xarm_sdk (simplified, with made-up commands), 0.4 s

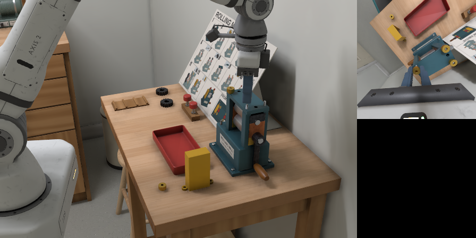R 603 142 1075, 0 0 -100, 25 97 0, 18. Base. Camera 396 -794 1551, 4 87 -49, 100 -6 -3
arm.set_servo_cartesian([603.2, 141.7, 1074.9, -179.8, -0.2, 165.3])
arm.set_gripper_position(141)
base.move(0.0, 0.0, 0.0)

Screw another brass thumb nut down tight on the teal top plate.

arm.set_servo_cartesian([603.5, 141.6, 1069.3, -180.2, 0.2, 165.3])
arm.set_gripper_position(0)
base.move(0.2, 0.0, 0.0)
